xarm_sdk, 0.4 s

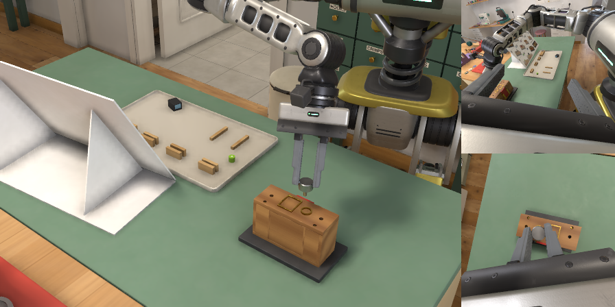R 560 -101 155, 48 7 -87, 12 -99 -1, 22. L 268 106 363, 9 -96 -26, -92 1 -38, 110. Base. Camera 1322 32 734, -78 -27 -57, -33 94 0
right.set_servo_cartesian([560.3, -101.0, 155.0, -179.4, -29.2, 6.5])
right.set_gripper_position(172)
left.set_servo_cartesian([268.0, 105.8, 363.3, -123.7, -62.5, -143.8])
left.set_gripper_position(850)
base.move(0.0, 0.0, 0.0)

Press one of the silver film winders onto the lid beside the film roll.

right.set_servo_cartesian([577.3, -67.9, 137.9, -179.4, -29.4, 10.8])
right.set_gripper_position(4)
left.set_servo_cartesian([267.9, 105.8, 363.3, -123.6, -62.5, -143.9])
base.move(0.1, 0.0, 0.0)
